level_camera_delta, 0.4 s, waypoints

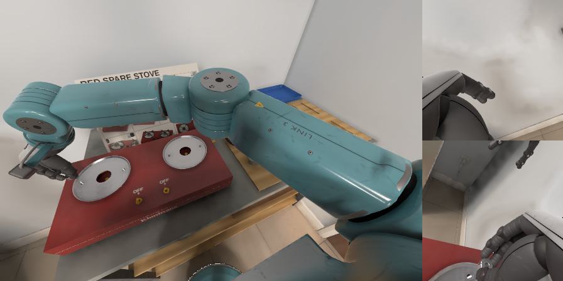R -373 326 192, 0 100 0, -99 0 12, 12, tips 15 34 124, 24 60 125, 6 60 126. L -642 269 124, 1 100 0, 65 0 -76, 96, tips 15 12 123, 24 -102 126, 6 -107 125. Base. Head -23 46. Camera 1274, 0 72 70, 100 0 0

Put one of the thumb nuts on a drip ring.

R503499501500500500488t500508498i500497499m500495498 L503498501500500500500t500500500i500496498m500500500 B500498499 E501500
